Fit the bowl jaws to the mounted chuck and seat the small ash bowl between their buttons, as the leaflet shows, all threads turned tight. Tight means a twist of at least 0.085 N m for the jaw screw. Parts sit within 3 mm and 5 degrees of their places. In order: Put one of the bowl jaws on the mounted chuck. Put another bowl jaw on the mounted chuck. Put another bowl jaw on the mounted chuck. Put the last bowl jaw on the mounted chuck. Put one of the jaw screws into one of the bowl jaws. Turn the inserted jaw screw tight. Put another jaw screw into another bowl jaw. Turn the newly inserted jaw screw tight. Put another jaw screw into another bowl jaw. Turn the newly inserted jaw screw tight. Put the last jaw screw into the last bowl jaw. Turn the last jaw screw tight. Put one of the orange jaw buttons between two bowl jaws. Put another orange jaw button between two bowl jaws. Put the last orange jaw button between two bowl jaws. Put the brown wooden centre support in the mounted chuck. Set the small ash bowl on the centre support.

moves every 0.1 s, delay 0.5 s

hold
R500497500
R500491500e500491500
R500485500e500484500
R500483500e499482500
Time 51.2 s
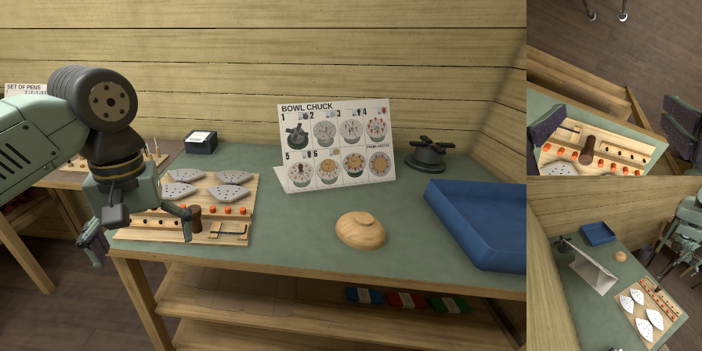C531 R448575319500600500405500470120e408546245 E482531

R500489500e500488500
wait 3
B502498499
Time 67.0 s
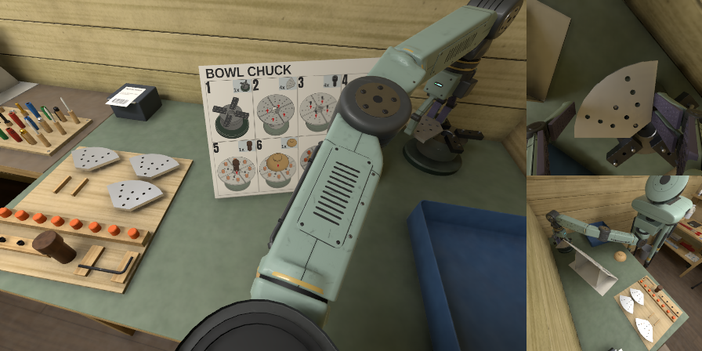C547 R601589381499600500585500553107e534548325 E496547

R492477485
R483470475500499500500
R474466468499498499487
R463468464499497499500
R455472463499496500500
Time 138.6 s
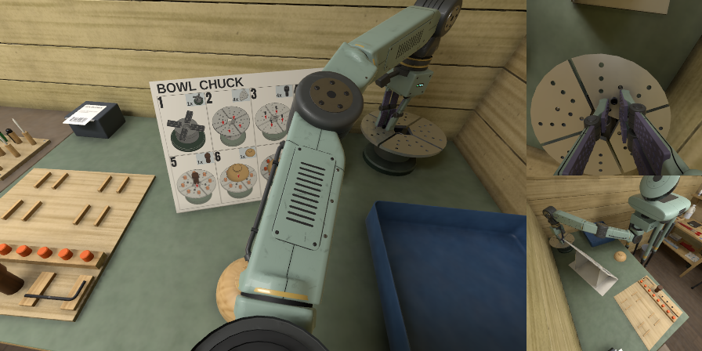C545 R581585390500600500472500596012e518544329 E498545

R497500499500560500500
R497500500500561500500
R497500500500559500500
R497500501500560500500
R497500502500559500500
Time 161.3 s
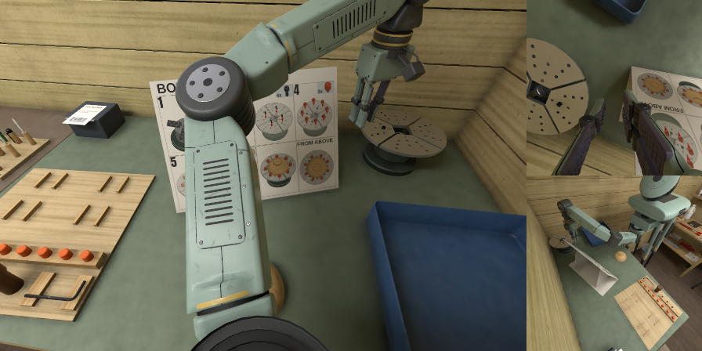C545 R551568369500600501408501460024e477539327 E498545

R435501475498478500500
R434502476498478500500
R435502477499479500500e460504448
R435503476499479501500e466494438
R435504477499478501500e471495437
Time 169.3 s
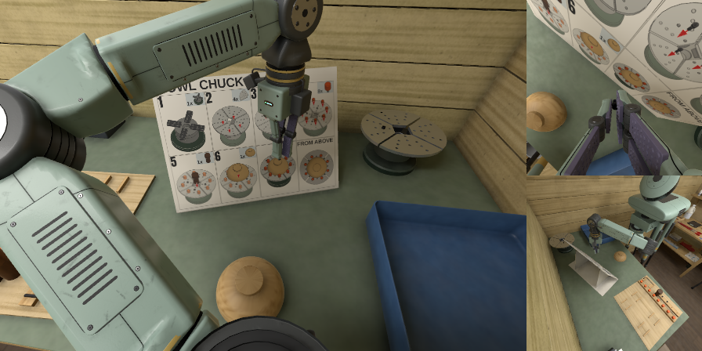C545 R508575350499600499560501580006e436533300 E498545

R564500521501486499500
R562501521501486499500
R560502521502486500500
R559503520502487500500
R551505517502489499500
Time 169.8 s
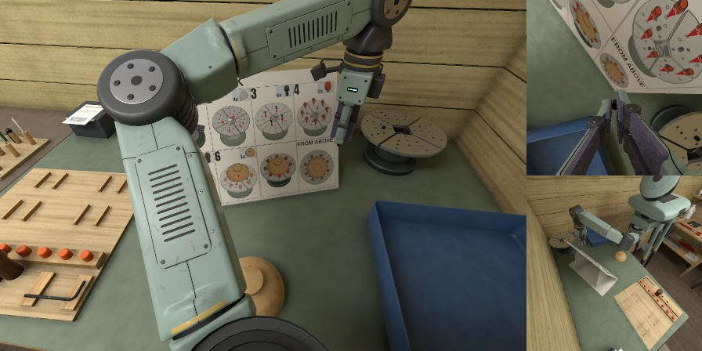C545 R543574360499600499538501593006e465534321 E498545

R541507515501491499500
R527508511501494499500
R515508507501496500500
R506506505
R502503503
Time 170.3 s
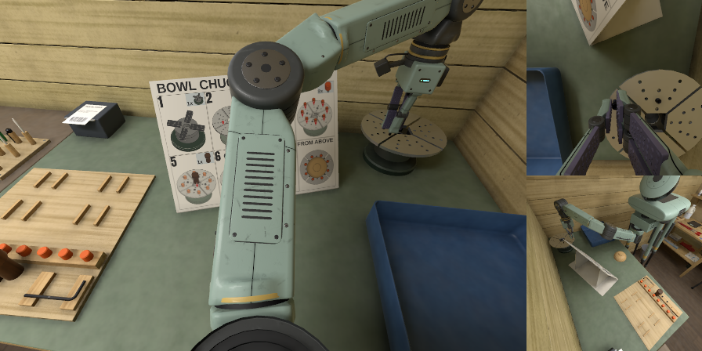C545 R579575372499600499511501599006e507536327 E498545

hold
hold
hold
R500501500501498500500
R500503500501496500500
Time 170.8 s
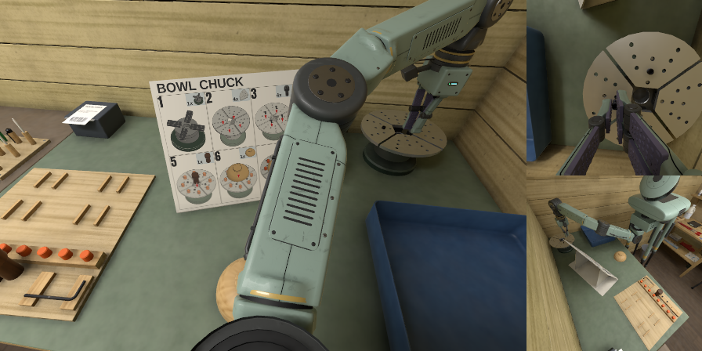C545 R590578375500600499503501600006e518539327 E498545

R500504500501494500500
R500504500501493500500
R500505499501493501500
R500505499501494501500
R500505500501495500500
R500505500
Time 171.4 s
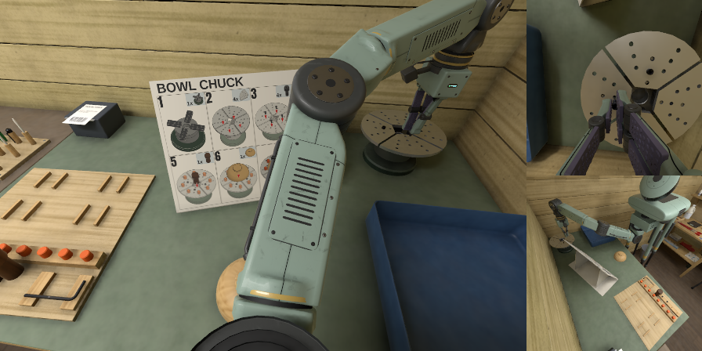C545 R590579376500600500500500600006e517539327 E498545

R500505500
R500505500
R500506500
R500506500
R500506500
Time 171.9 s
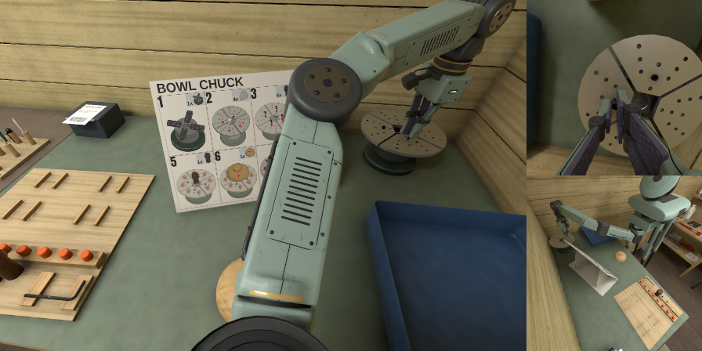C545 R590582375499600502488498599006e516539327 E498545

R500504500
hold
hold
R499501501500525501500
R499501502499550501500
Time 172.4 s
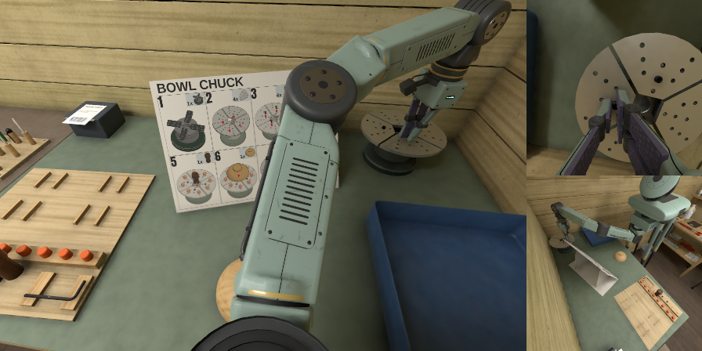C545 R590584375499600502488497599006e515540328 E498545

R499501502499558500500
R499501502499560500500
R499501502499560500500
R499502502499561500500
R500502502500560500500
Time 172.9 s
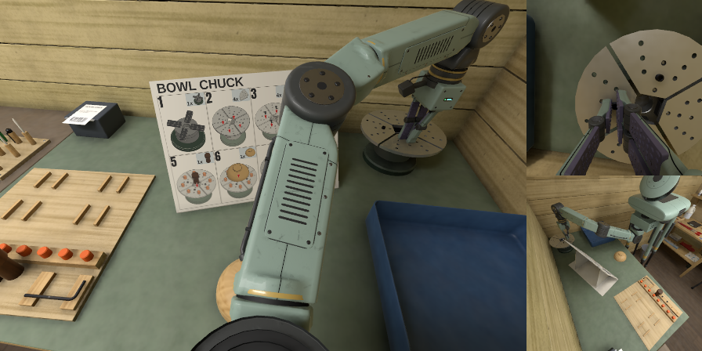C545 R590585375499600502503498600006e514541328 E498545

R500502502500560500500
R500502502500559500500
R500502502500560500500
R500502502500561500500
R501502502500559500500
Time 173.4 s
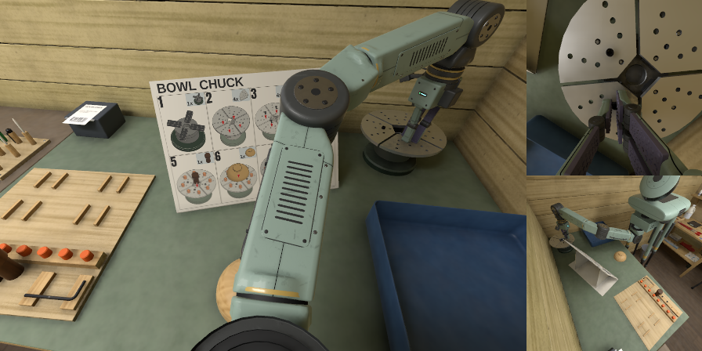C545 R590585376500600501590500543006e514544330 E498545

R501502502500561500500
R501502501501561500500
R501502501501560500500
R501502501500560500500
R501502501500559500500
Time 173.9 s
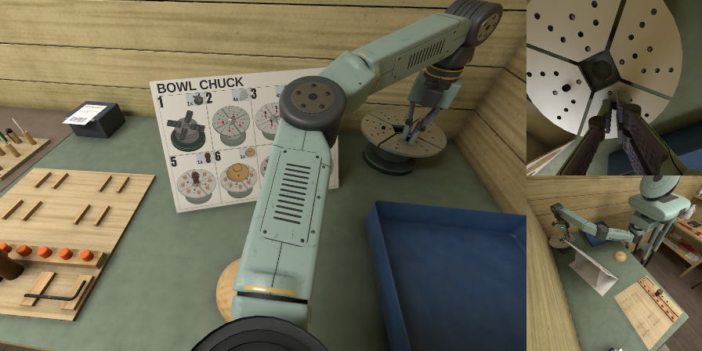C545 R590585376500600500579500438006e514546331 E498545

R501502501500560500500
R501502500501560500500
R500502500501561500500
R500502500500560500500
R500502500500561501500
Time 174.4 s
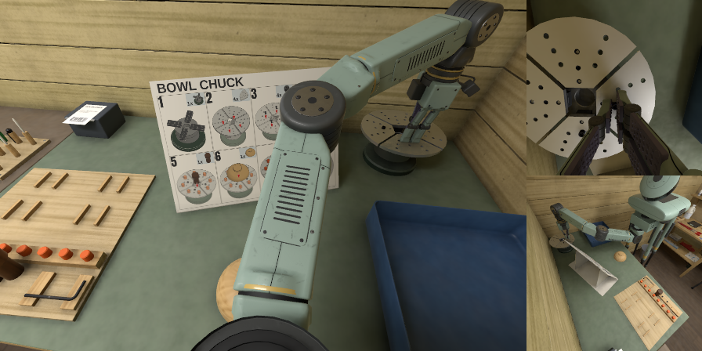C545 R590586376500600500479500402006e515548331 E498545

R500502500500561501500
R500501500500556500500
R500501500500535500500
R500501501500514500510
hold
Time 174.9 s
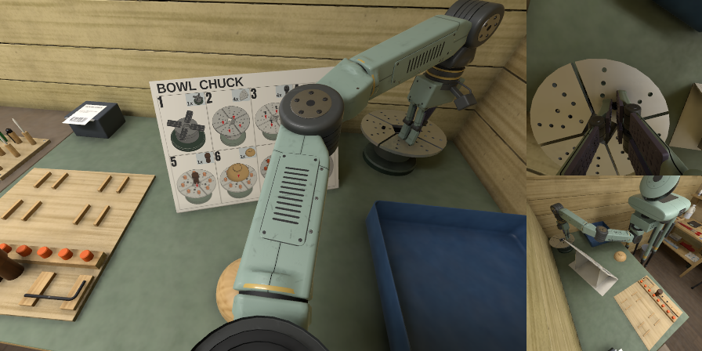C545 R590586376501600500403501476006e515550331 E498545

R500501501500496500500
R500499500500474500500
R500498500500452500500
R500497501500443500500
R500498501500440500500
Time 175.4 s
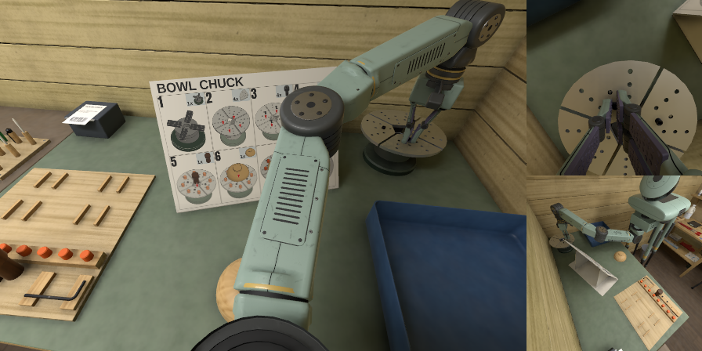C545 R590586376500600500414500550006e516550331 E498545

R500500501500440500500
R500501500500441500500
R500500500500441500500
R499500501500441500500e498501500
R498500500500440500500
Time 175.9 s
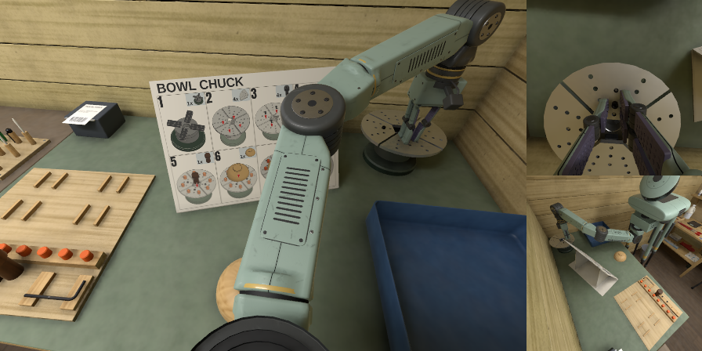C545 R590585376500600500400500494016e516549331 E498545

R498500499500441500500
R498500499500440500500
R498500499500439500500
R499500498500440500500
R501500497500440500500
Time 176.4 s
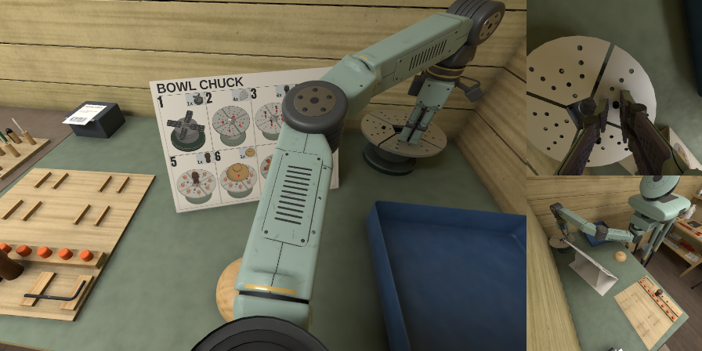C545 R590585376500600500461500408016e516548331 E498545

R502500497500440500500
R502500498500440500500
R502500498500440500500
R503499499500440500500
R503500500500440500500
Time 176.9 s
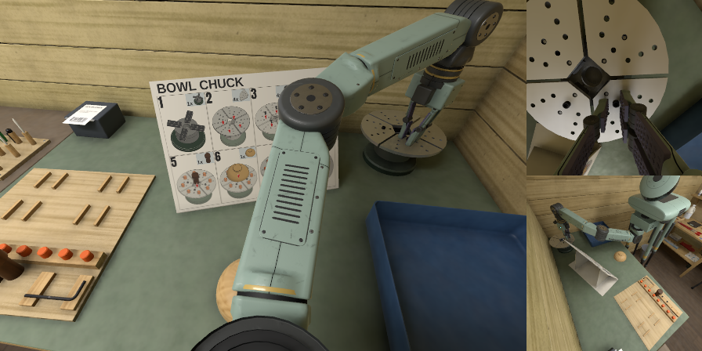C545 R589585376500600500566500425016e514547331 E498545

R503500501500441500500
R502500502500441499500
R502500503500440500500
R501500503500439500500
R501500503500444500500
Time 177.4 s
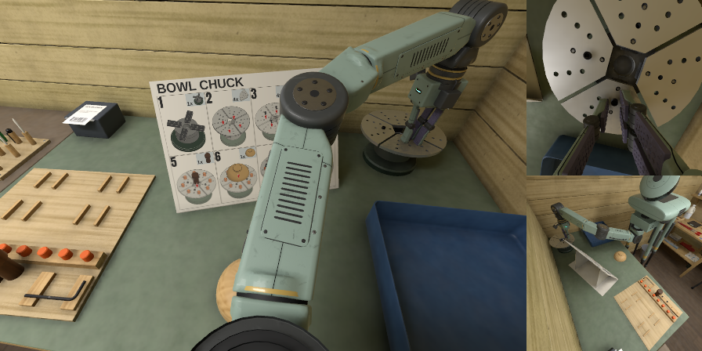C545 R590585374500600500596500526016e515544330 E498545

R500500502500466500500
R500500500500488500500
R500500500
hold
R500500500500500500484
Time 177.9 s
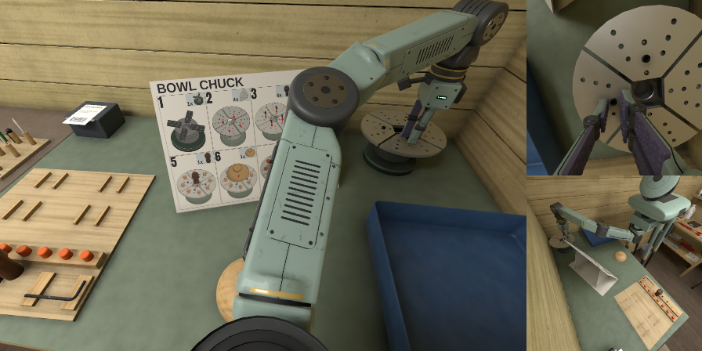C545 R591585376500600500518500598016e516542328 E498545

R500500500
R500499500500504500500
R500499499500525500500
R499499498500547500500
R498499498500558500500
R498499498500561500500
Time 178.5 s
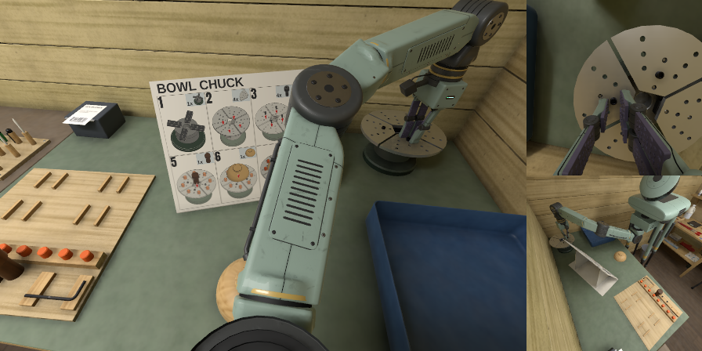C545 R592585376500600500488500599016e517541328 E498545

R497499499501561500500
R497499499500560500500
R497499500500561500500
R496499501500560500500
R496499502501561499500
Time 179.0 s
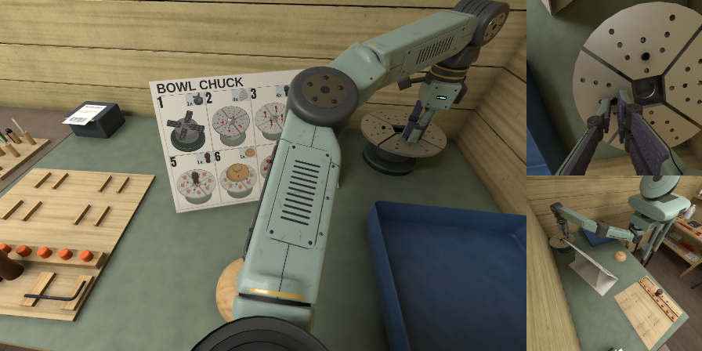C545 R591585375500600500543500590009e516542329 E498545

R497499502501560500500
R497499503500560500500
R498499503500561500500
R498499504501561500500
R499499504501560500500
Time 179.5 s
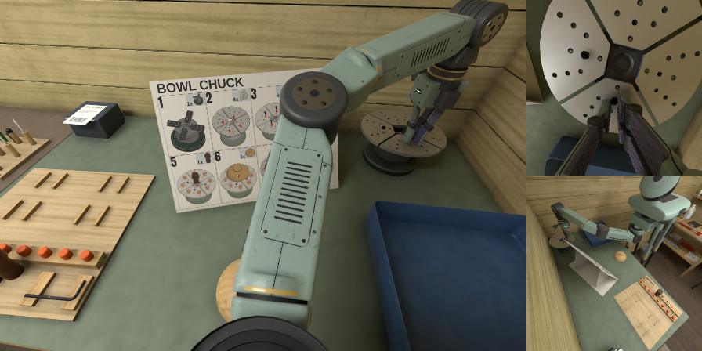C545 R590585374500600500599500489008e513545330 E498545

R500499504500560500500
R500499504500560499500
R501499504500561499500
R502499504501561500500
R503499503501560500500
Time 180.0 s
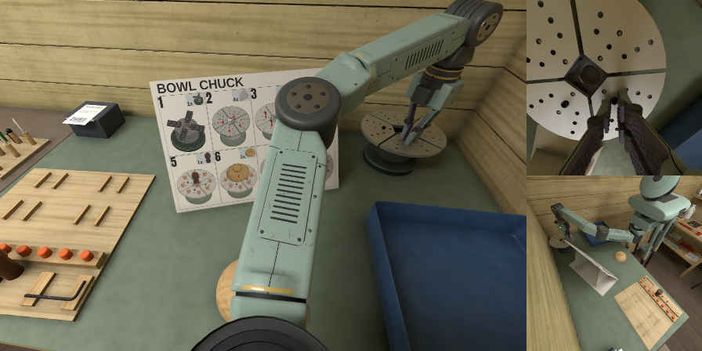C545 R589585375500600500544500410008e513547331 E498545

R503499502500559500500
R503499502500559499500
R503499501500560499500
R503499500501560500500
R503499499501555500500
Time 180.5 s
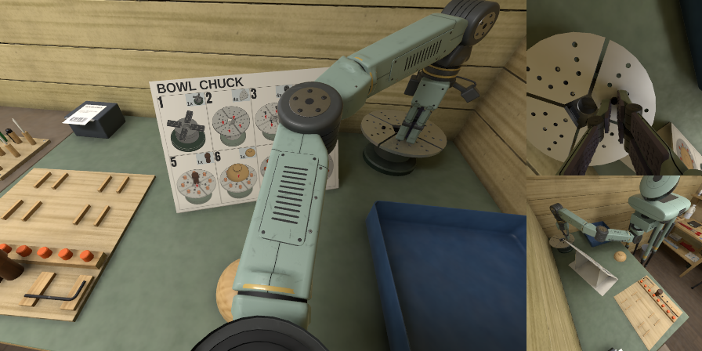C545 R589585377500600500438500422008e515549331 E498545

R502499500500536500500
R500499500500513500510
R500499500500502500508
R499499500500495500500
R499500500500474500500
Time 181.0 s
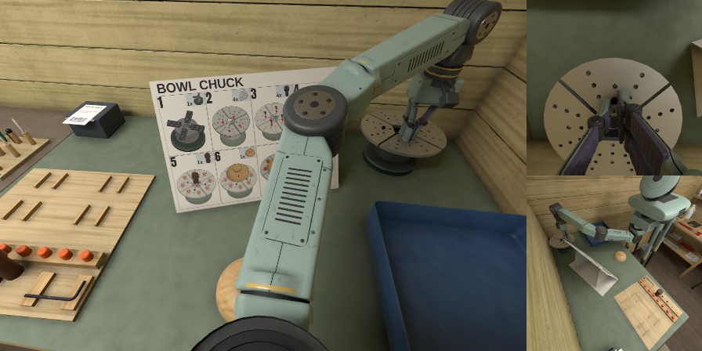C545 R590585377500600500402500521008e517550331 E498545

R498500501500453500500
R497500501500443500500
R496500500500441500500
R497500499500439500500
R498500498500440499500
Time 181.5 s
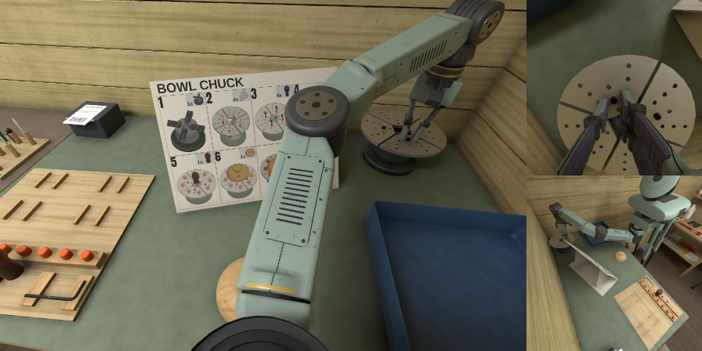C545 R591585377500600500413500548016e517550331 E498545

R498500498500441499500e495501502
R498500498499441500500
R499501497499440500500
R500500496500440500500
R500500497500441500500
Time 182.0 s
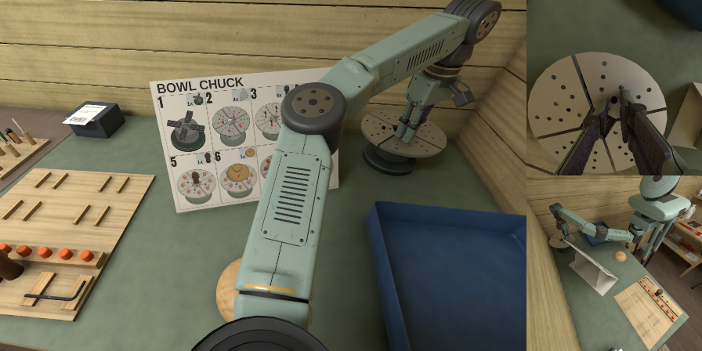C545 R589585377500600500412500452016e516549331 E498545

R500500497500440500500
R501500497500441500500
R502499498500440500500
R503500499500441500500
R503500499500441500500
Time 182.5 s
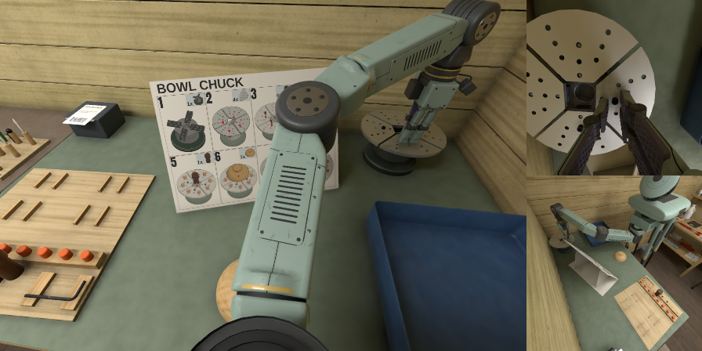C545 R588585376500600500505500400016e513548331 E498545

R503500499500439500500
R503500500500440500500
R503500501500440499500
R503500502500440500500
R502500502500440500500
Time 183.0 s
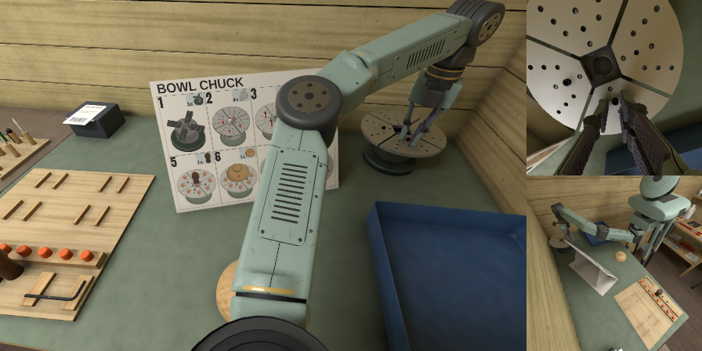C545 R589585374500600500596500471016e514545330 E498545

R502500502500441500500
R501499503500440500500
R501500503500444500500
R501500502500465500500
R500500501500487499500
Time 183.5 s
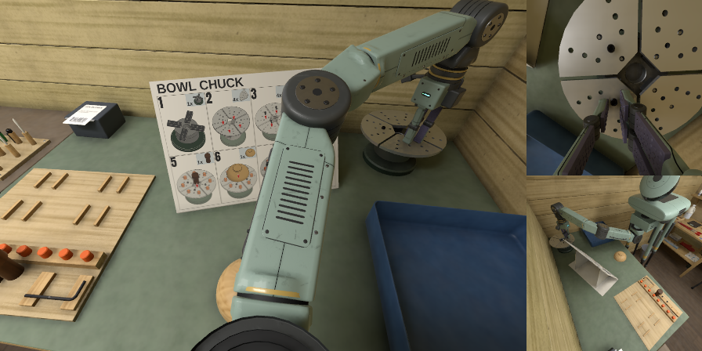C545 R591585375500600500575500566016e515543329 E498545

hold
hold
R500500499500501501484
R500500499500505501500
R500500498500525500500
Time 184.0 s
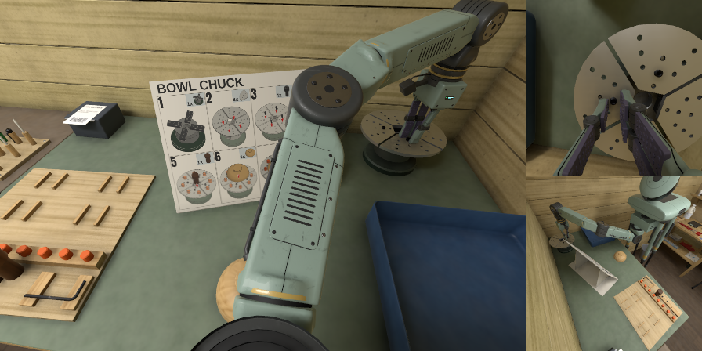C545 R592585376500600500490500599016e517542328 E498545

R499500498500546500500
R499500497500557500500
R498500498500559500500
R498500498500560500500
R497500499500559500500
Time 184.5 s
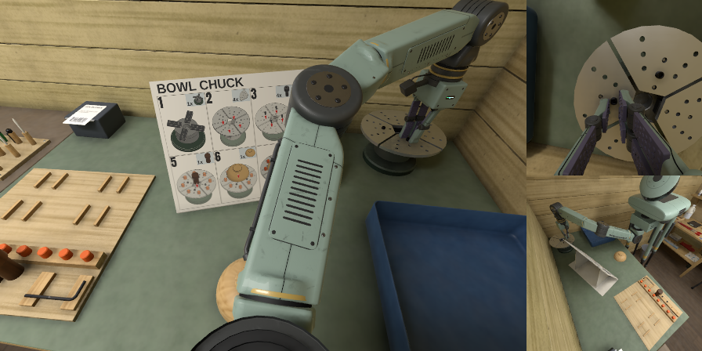C545 R591585376500600500491500600010e517541328 E498545

R497500499500560500500
R497500500500559500500
R497500501500559500500
R497500501500559500500
R497500502500558500500
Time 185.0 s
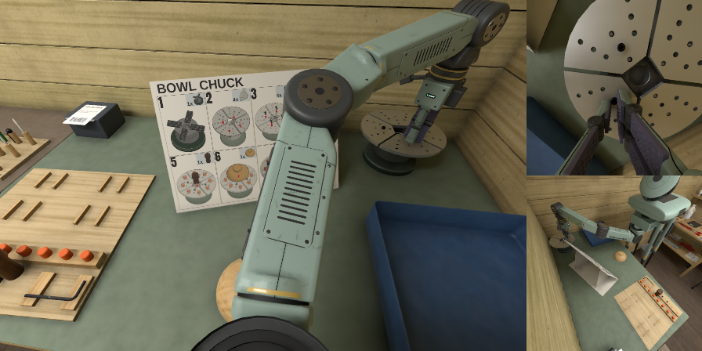C545 R591585374500600500579500562008e515543329 E498545

R497500502500559500500
R498500503500561500500
R499500503500559500500
R499500503500560500500
R500500503500560500500
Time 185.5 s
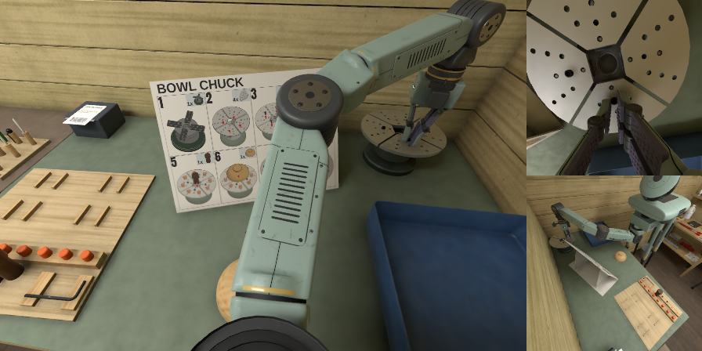C545 R589585374500600500590500456008e513546331 E498545

R501500503500559500500
R501500503500560500500
R502500503500560500500
R502500502500560500500
R503500501500560500500
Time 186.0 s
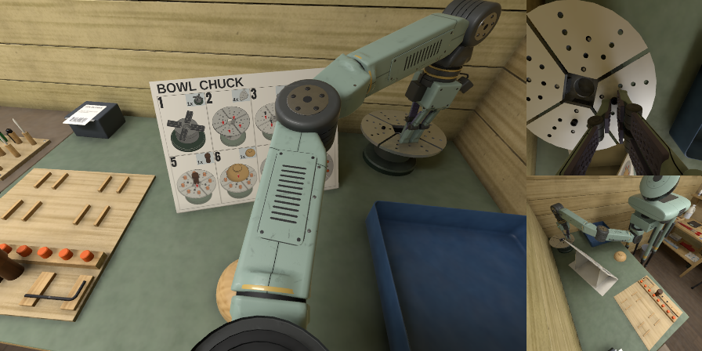C545 R588585376500600500500500400008e513548331 E498545

R503500501500559500500
R503500500500560500500
R502499500500557499500
R501499500500535499500
R500499500500512500510
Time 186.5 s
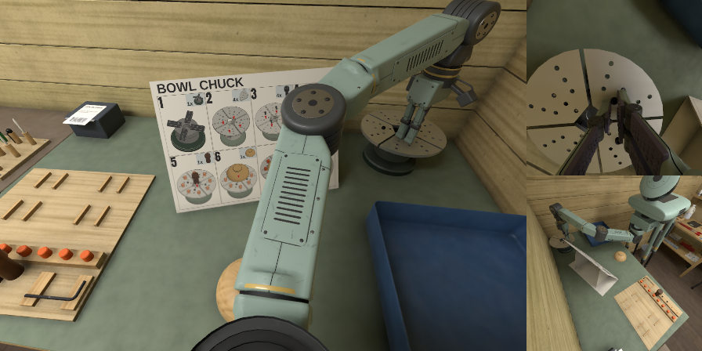C545 R589585377500600500410499456008e516549331 E498545

R500499500500502500508
R500500500501495500500
R499500501501474500500
R497500501500453500500
R497500500500443500500
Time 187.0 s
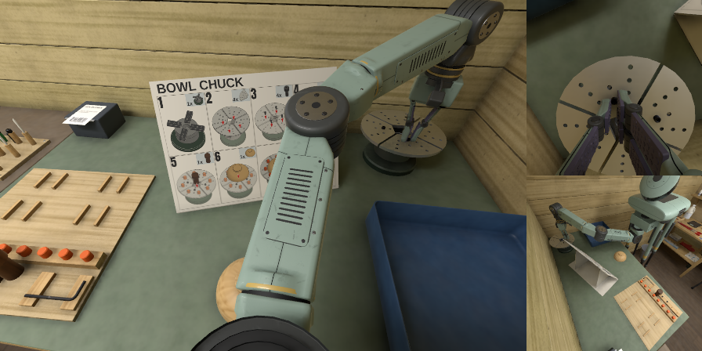C545 R591585377500600500413500549008e517550331 E498545

R497500499500440500500
R497500499500441500500
R497500499500439500500e496502501
R498501498500439500500
R498501497500439500500
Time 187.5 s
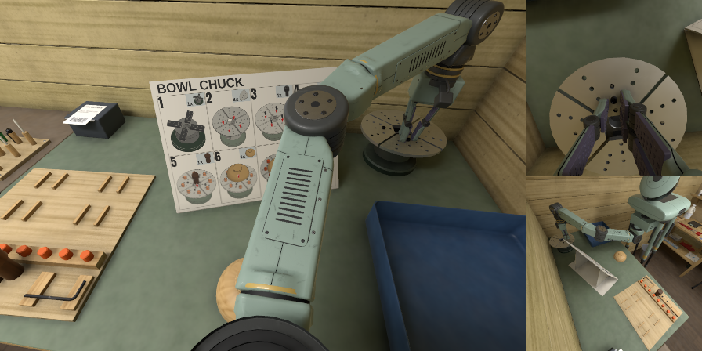C545 R590585377500600500401500517016e517550331 E498545

R499500497500441500500
R500499497500440500500
R501500497500440500500
R501500497500440500500
R501500497500440500500
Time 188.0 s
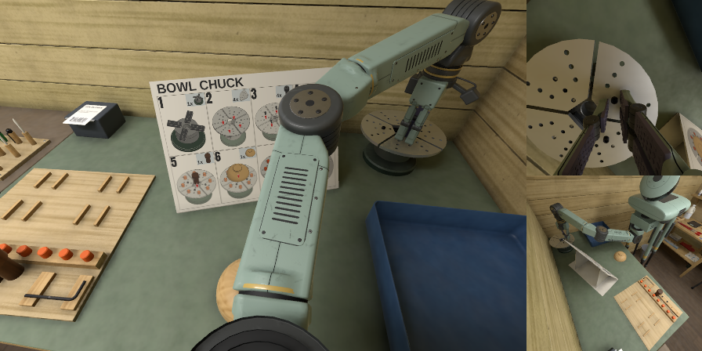C545 R589585377499600500442500418016e515549331 E498545

R502500497500441500500
R502500498501440500500
R503500499501440500500
R503500500500439500500
R503500500500440500500
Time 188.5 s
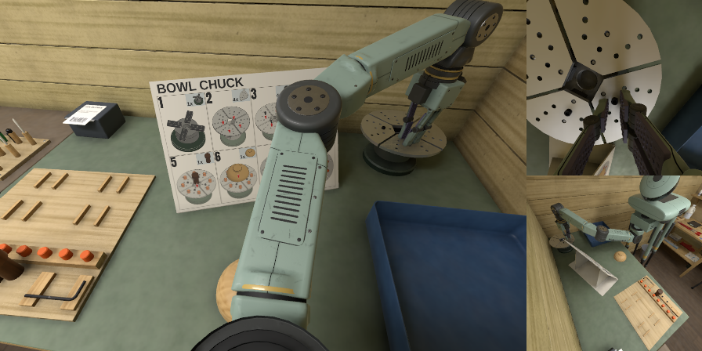C545 R589585375499600500548500412016e514548331 E498545

R503500501500439500500
R503500502500441500500
R502500502500441500500
R502500502500441500500
R501500503501440500500
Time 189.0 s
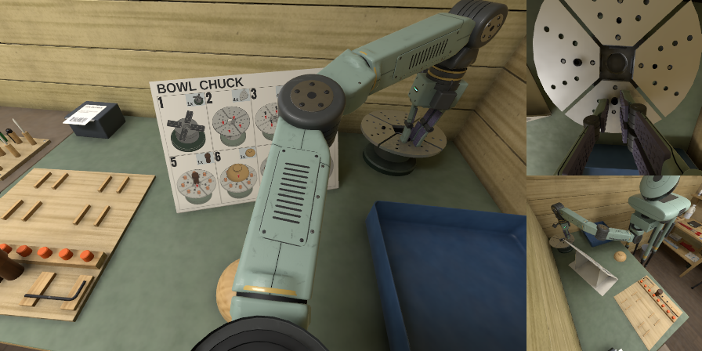C545 R590585374499600500600501503016e514545330 E498545

R501500503501444500500
R500500502500464500500
R500500501
hold
hold
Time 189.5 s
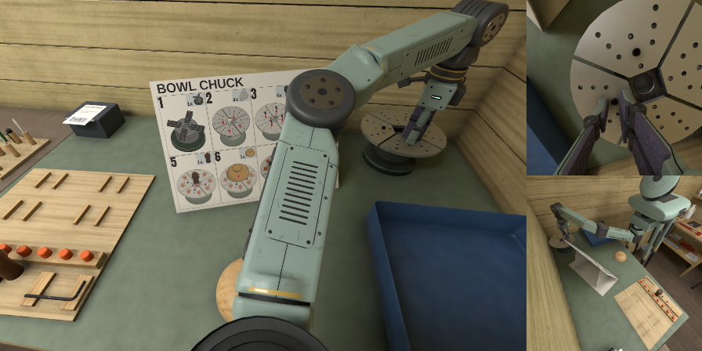C545 R591585375500600500541500591016e516543329 E498545

R500500500500500500484
R500500500500504499500
R500500498500525499500
R500500497500547500500
R499501497500558500500
R499501497500560500500
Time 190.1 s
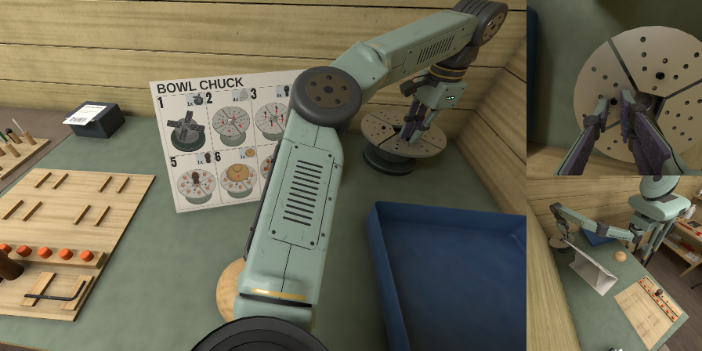C545 R591585376499600500488500599016e517542328 E498545

R498501498500560500500
R497501498500559500500
R497501499500560500500
R497500500500559500500
R497500500500559500500
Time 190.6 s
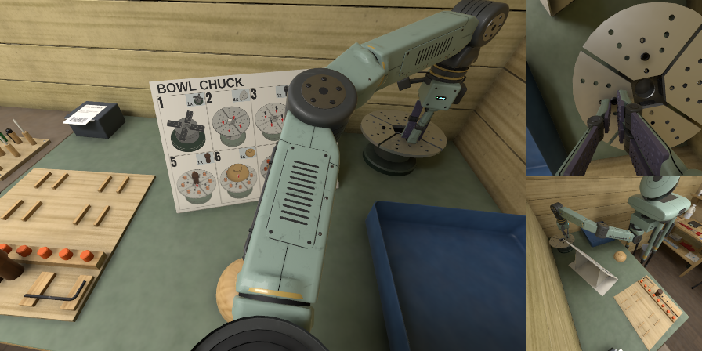C545 R591585375500600500544500590008e516543329 E498545

R497500501500559500500
R497500502500560500500
R498500502500559500500
R498500503500559500500
R499500503500560500500
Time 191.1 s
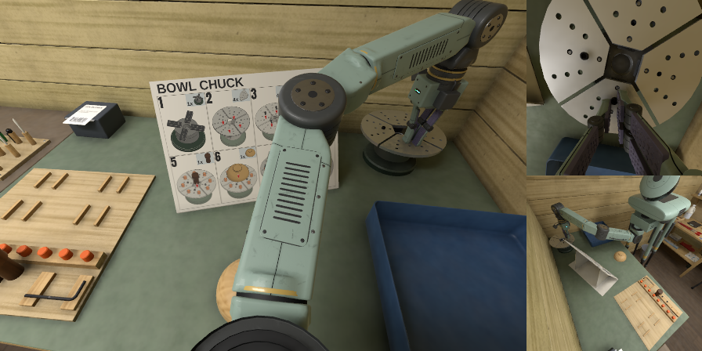C545 R590585374500600500599500488008e513546330 E498545

R499500503500560500500
R500500503500560500500
R501500503500560500500
R501500503500559500500
R502500502500560500500
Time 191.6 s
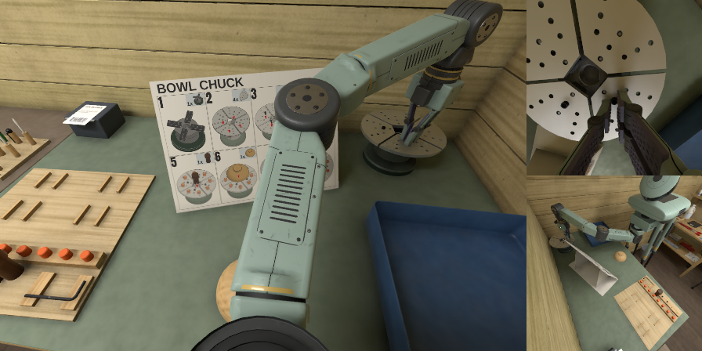C545 R589585375500600500544500410008e513547331 E498545

R502500502500559500500
R503500501500560499500
R503500501500560499500
R503500500500559500500
R503500500501555500500
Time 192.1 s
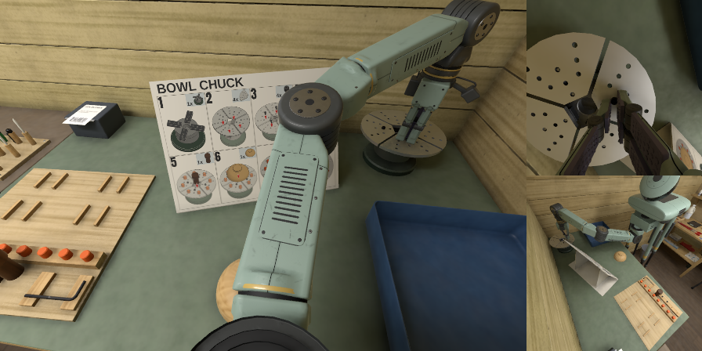C545 R589586377500600500438500422008e515549331 E498545

R502500500501535500500
R500500500500513500510
R500500500500502500508
R500500500500495500500
R499500501500475500500
